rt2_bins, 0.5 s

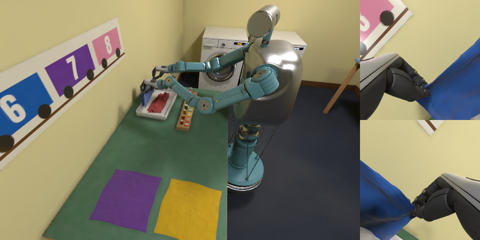R 758 -99 162, 57 0 -82, 82 -1 57, 0, tips 15 38 125, 22 50 126, 5 50 126. L 758 101 164, 57 0 -82, -82 0 -57, 0, tips 15 -36 125, 20 -50 125, 3 -49 126. Base. Camera 276 1053 818, 18 -73 -66, -97 -24 1

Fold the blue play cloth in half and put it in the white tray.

0 146 128 116 128 128 128 255 128 128 128 128 128 128 128 128 128 145 128 115 128 128 128 255 128 128 128 128 128 128 128 128 128 128 128 128
